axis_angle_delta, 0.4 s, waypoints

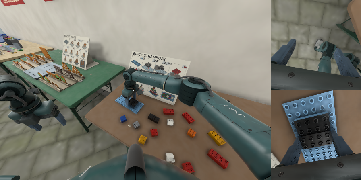R 541 29 800, 0 0 -100, -81 59 0, 63. L 316 366 887, 0 0 -100, 27 -96 0, 85. Base. Head 0 40. Camera 112 -1 1257, 77 0 -64, 0 -100 0

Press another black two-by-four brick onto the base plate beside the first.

right position: 0.0 0.0 -1.1; rotation: -0.88 0.38 -0.28 0.3; gripper: 5.2
left position: 0.1 0.0 -0.1; rotation: -0.13 0.99 -0.07 0.1
base: 0.0 0.0 0.0
